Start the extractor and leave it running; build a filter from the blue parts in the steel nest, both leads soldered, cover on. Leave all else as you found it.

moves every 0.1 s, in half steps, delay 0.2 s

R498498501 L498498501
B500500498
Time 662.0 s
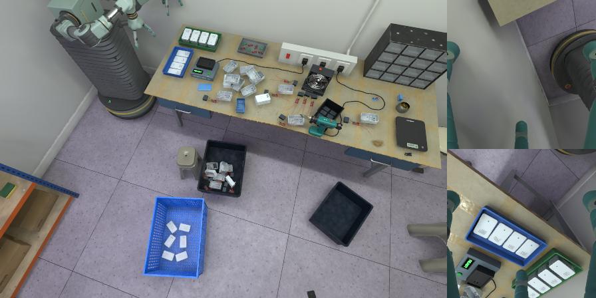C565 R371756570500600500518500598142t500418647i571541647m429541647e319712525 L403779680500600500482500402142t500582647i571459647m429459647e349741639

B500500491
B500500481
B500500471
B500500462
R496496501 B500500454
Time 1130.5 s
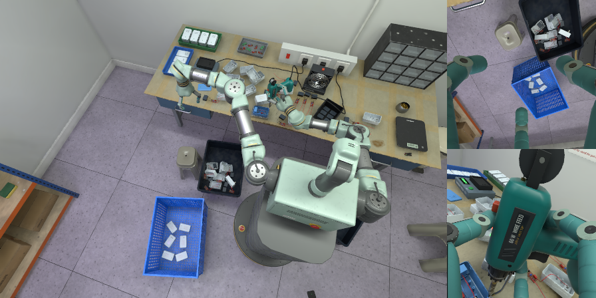C565 R574761464454507589588515545070t500462647i530513646m449529650e660740377 L454757445500600500600500498088t500552647i545474647m455474647e517699412

hold
hold
hold
Ri496484496m499499499
Ri485497501m515492499
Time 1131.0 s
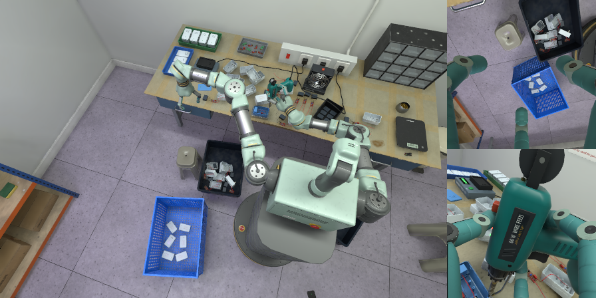C565 R574761464454507589588515545070t500462647i530513646m449529650e660740377 L454757445500600500600500498088t500552647i545474647m455474647e517699412

hold
Rt500515496i487494500m512494499
Rt500511497i497487500m501500500
Ri500487500m501502500
Ri501489501m502503500
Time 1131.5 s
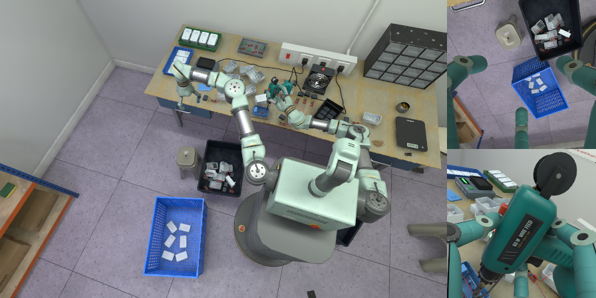C565 R574761464454507589588515545060t500465646i520523649m457524650e660740377 L454757445500600500600500498088t500552647i545474647m455474647e517699412

Ri502491502m502503500
hold
hold
Ri498491500
Ri494492500
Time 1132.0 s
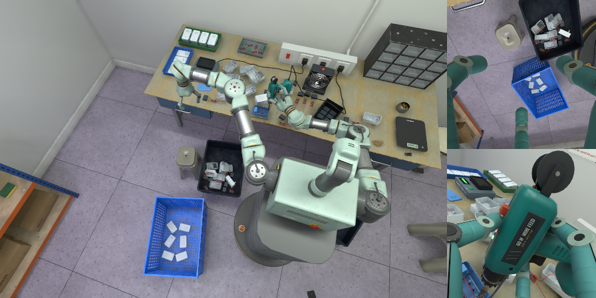C565 R574761464454507589588515545062t500467646i523524652m457528650e660739377 L454757445500600500600500498088t500552647i545474647m455474647e517699412

Ri491493499
Rt500508498i491493499
Rt500507498i492493499m503500500
Rt500506498i493493500
hold
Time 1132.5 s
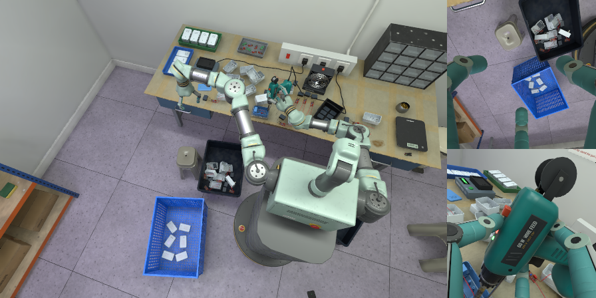C565 R574761464454507589588515545062t500469645i518527653m455528650e660739377 L454757445500600500600500498088t500552647i545474647m455474647e517699412

hold
hold
hold
hold
hold
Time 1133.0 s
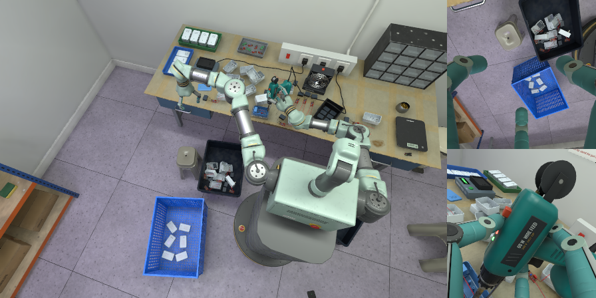C565 R574761464454507589588515545062t500469645i516528653m454528650e660739377 L454757445500600500600500498088t500552647i545474647m455474647e517699412

hold
hold
R500496496504500499500
R497496497506500498500
R492498497510500498500
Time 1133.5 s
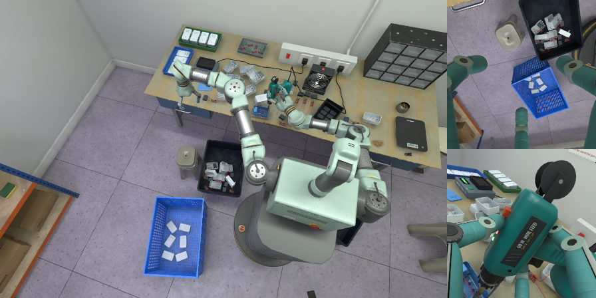C565 R574761464454507589588515545062t500469645i516528653m454528650e660740377 L454757445500600500600500498088t500552647i545474647m455474647e517699412

R488498496512500498500
R487498494516500496500
R487496494516500496500
R490496495514500497500
R490496497512500498500
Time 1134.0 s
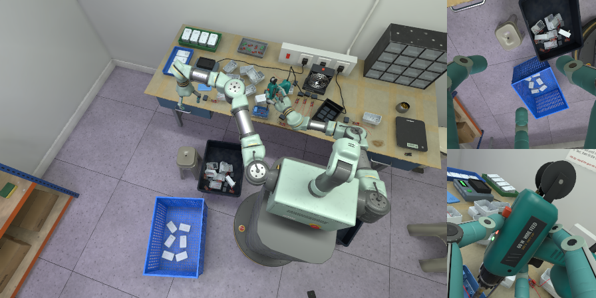C565 R572762464454502589589510545062t500469645i516528653m454528650e658742376 L454757445500600500600500498088t500552647i545474647m455474647e517699412

hold
hold
hold
hold
hold
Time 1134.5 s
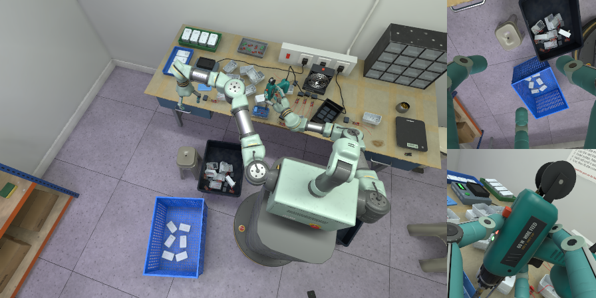C565 R570762464454497589589507546062t500469645i516528653m454528650e656745376 L454757445500600500600500498088t500552647i545474647m455474647e517699412

hold
Ri511488499m508494497
Rt500505499i507481498m518489497
Rm517490498
Rt500509499i499487499m512491500
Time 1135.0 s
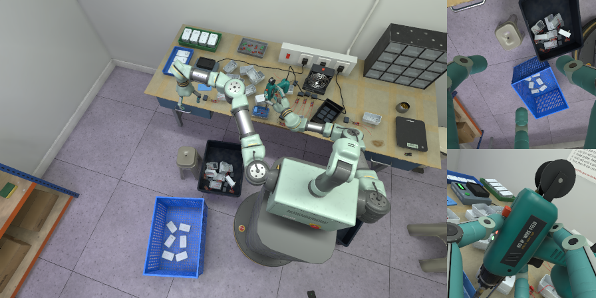C565 R570762464454497589589507546061t500468646i519526653m455527649e656745376 L454757445500600500600500498088t500552647i545474647m455474647e517699412

Rt500513497i496491499m508492500
Ri495492499m506492500
Ri495491498m507492499
hold
hold
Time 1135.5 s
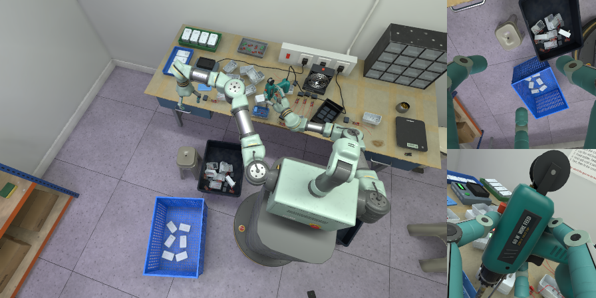C565 R570762464454497589589507546059t500465647i521521653m459524649e656745376 L454757445500600500600500498088t500552647i545474647m455474647e517699412

hold
hold
hold
hold
hold
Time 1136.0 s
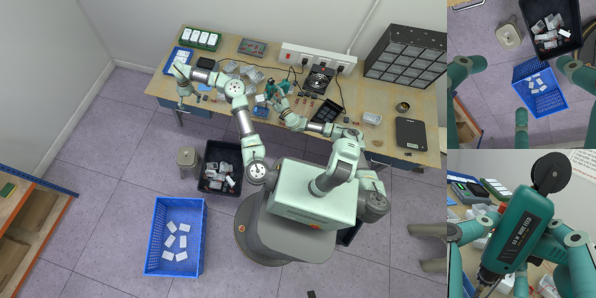C565 R570762464454497589589507546059t500465647i520522652m458523649e656745376 L454757445500600500600500498088t500552647i545474647m455474647e517699412

hold
Ri502491497m508496498
Ri486481493m520489497
hold
hold
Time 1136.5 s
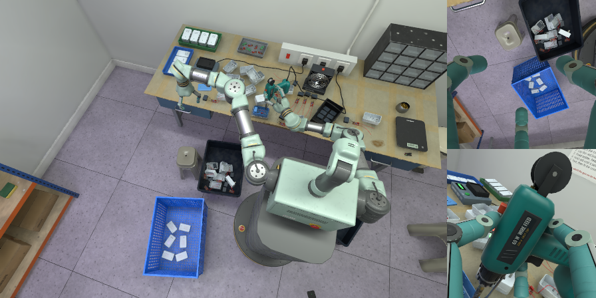C565 R570762464454497589589507546058t500465647i520521651m460524649e656745376 L454757445500600500600500498088t500552647i545474647m455474647e517699412

Rt500515496i489482495m514491498
Ri491483496
hold
hold
hold
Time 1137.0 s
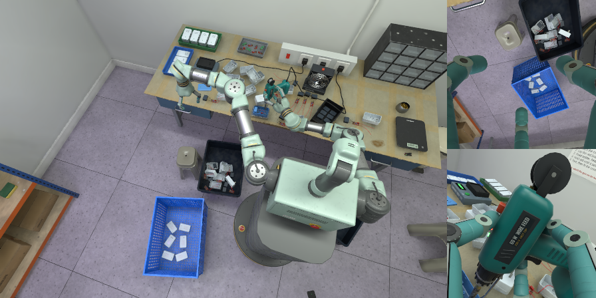C565 R570762464454497589589507546055t500463647i518520652m462521649e656745376 L454757445500600500600500498088t500552647i545474647m455474647e517699412

hold
hold
hold
hold
hold
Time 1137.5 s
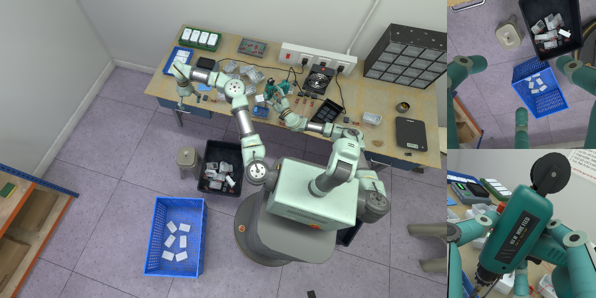C565 R570762464454497589589507546055t500463647i518520652m462521649e656745376 L454757445500600500600500498088t500552647i545474647m455474647e517699412

R506496498
R508500499
R511506502
R511510502
R509514501
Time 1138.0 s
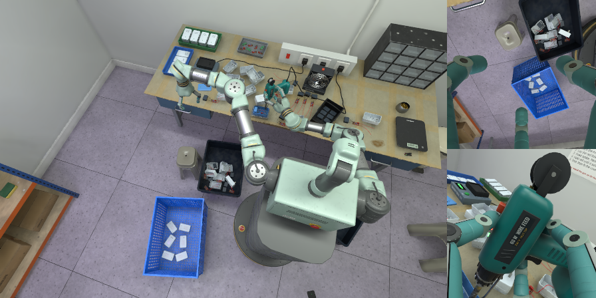C565 R571762464454497589589507546055t500463647i518520652m462521649e656745376 L454757445500600500600500498088t500552647i545474647m455474647e517699412

R506516498
R503514497
R501510497
R500504496
hold
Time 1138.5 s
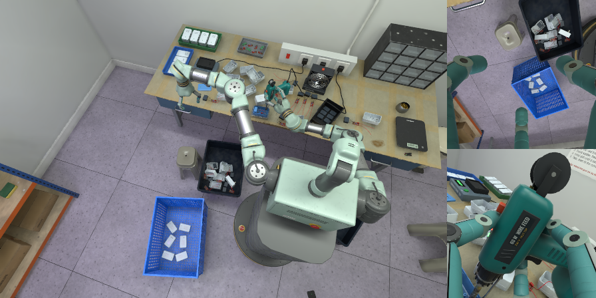C565 R572766465454497589589507546055t500463647i518520652m462521649e656748375 L454757445500600500600500498088t500552647i545474647m455474647e517699412

hold
hold
hold
hold
hold
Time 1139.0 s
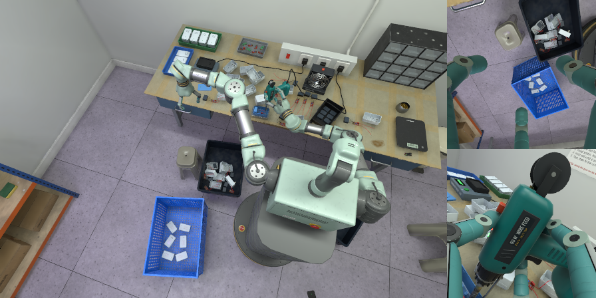C565 R572767464454497589589507546055t500463647i518520652m462521649e656749374 L454757445500600500600500498088t500552647i545474647m455474647e517699412

hold
hold
hold
R501496497
hold
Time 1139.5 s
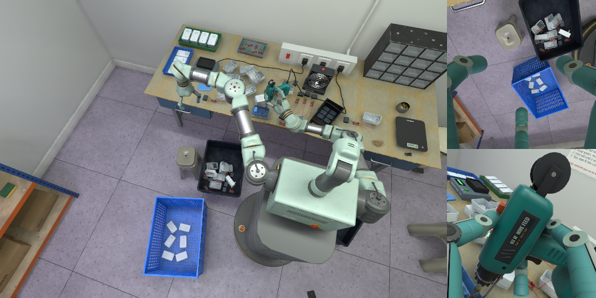C565 R572767464454497589589507546055t500463647i518520652m462521649e656749374 L454757445500600500600500498088t500552647i545474647m455474647e517699412

R501498497
R501500497
R501502497
R501502497
hold
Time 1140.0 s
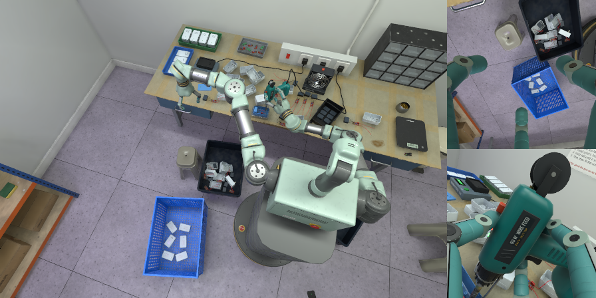C565 R572767465454497589589507546055t500463647i518520652m462521649e656749374 L454757445500600500600500498088t500552647i545474647m455474647e517699412

R501500497
hold
hold
hold
hold
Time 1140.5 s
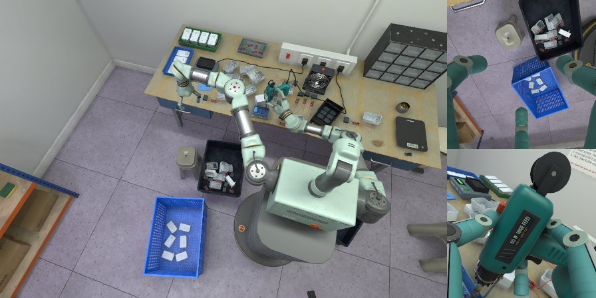C565 R572768465455497589589507546055t500463647i519520652m463521649e655749374 L454757445500600500600500498088t500552647i545474647m455474647e517699412

hold
hold
hold
hold
hold
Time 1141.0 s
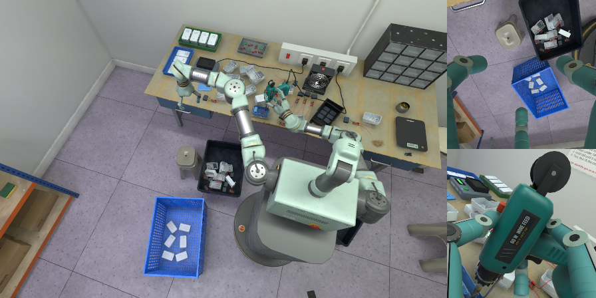C565 R572768465455497589589507546055t500463647i519520652m463521649e655749374 L454757445500600500600500498088t500552647i545474647m455474647e517699412

hold
hold
hold
hold
hold
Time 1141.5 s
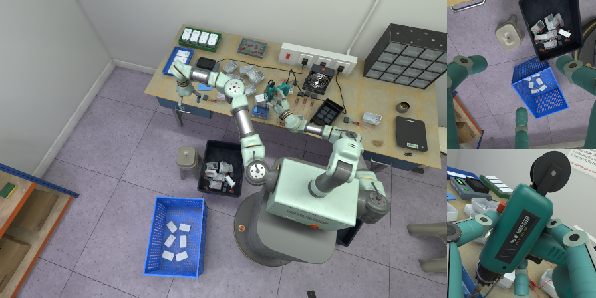C565 R572768465455497589589507546055t500463647i519520652m463521649e655750374 L454757445500600500600500498088t500552647i545474647m455474647e517699412

hold
hold
hold
hold
hold
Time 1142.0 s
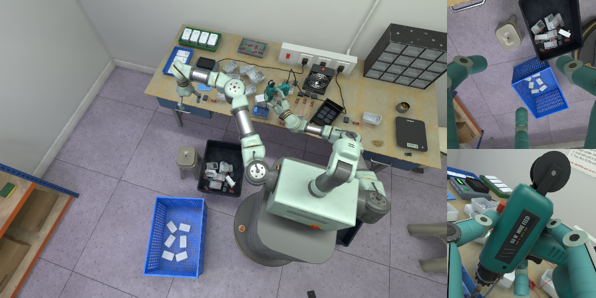C565 R572768465455497589589507546055t500463647i519520652m463521649e655750374 L454757445500600500600500498088t500552647i545474647m455474647e517699412

hold
hold
hold
hold
hold
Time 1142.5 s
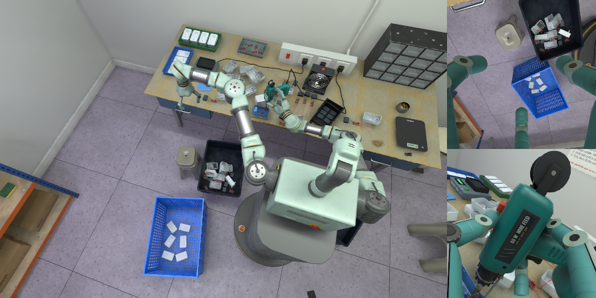C565 R572768465455497589589507546055t500463647i519520652m463521649e655750374 L454757445500600500600500498088t500552647i545474647m455474647e517699412

hold
hold
hold
hold
hold
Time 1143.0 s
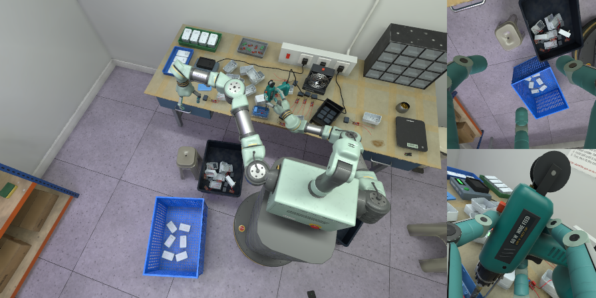C565 R572768465455497589589507546055t500463647i519520652m463521649e655750374 L454757445500600500600500498088t500552647i545474647m455474647e517699412

hold
hold
hold
hold
hold
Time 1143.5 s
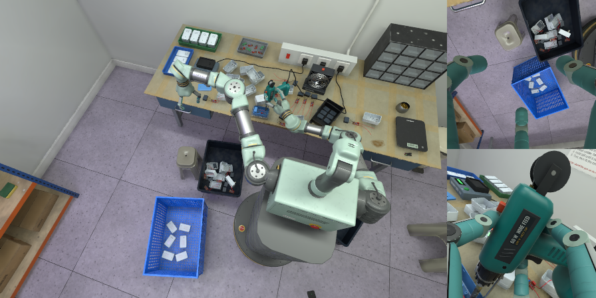C565 R572768465455497589589507546055t500463647i519520652m463521649e655750374 L454757445500600500600500498088t500552647i545474647m455474647e517699412

hold
hold
hold
hold
hold
